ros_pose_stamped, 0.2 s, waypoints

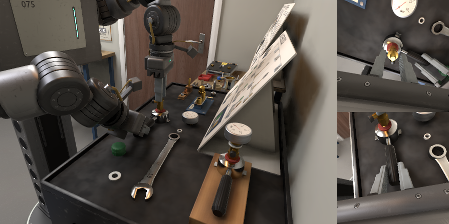R 500 -10 18, -8 74 -67, 99 10 0, 22. L 490 91 84, 0 0 -100, 35 -94 0, 28. Camera 845 -392 337, -49 74 -46, 82 57 4
right_pose: {position: {x: 0.4996, y: -0.0103, z: 0.0180}, orientation: {x: -0.612, y: -0.677, z: -0.272, w: 0.303}}
right_gripper: {position: 0.0222}
left_pose: {position: {x: 0.4903, y: 0.0906, z: 0.0839}, orientation: {x: 0.984, y: 0.179, z: 0.000, w: 0.001}}
left_gripper: {position: 0.0282}

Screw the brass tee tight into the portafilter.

right_pose: {position: {x: 0.4998, y: -0.0102, z: 0.0178}, orientation: {x: -0.613, y: -0.677, z: -0.272, w: 0.303}}
right_gripper: {position: 0.0104}
left_pose: {position: {x: 0.4902, y: 0.0906, z: 0.0838}, orientation: {x: 0.899, y: 0.438, z: 0.001, w: 0.001}}
